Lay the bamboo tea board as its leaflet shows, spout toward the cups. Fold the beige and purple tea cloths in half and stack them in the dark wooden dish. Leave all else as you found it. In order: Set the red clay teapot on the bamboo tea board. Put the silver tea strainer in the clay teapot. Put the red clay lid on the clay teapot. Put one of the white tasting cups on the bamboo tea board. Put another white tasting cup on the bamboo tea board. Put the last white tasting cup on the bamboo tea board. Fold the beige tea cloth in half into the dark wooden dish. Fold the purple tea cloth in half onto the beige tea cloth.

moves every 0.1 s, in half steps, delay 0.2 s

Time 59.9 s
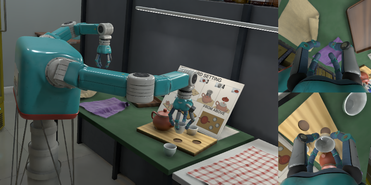C518 R555641571500600500412500547046t500472624i529500623m500531623r470500623e507585516 L456616715500600500576500565035t500524623i524500623m500476623r476500623e399574757

R500526498i487501495m498485495r514501495
R498520498i487501495m498485495r514501495
Ri487501495m498485495r514501495
R498500500i487501496m498485495r514501495
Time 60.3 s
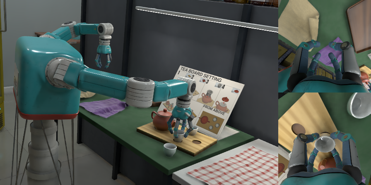C518 R555650570500600500412500547046t500472624i529500623m500531623r471500623e507589516 L456616715500600500576500565035t500524623i524500623m500476623r476500623e399574757

Ri487501496m498485495r514501495
Ri487501496m498485495r514501495
Rt500508497i490501497m499488497r510501497
Rt500503499i497500499m500496499r504500499
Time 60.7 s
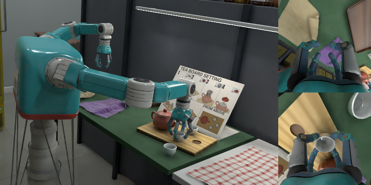C518 R554651570500600500412500547046t500472624i529500623m500531623r471500623e507589516 L456616715500600500576500565035t500524623i524500623m500476623r476500623e399574757

Rt500499500i501500500m500501500r499500500
Rt500498500i502500500m500502500r498500500
Rt500497500i503500500m500503500r497500500
Rt500496500i504500500m500504500r496500500
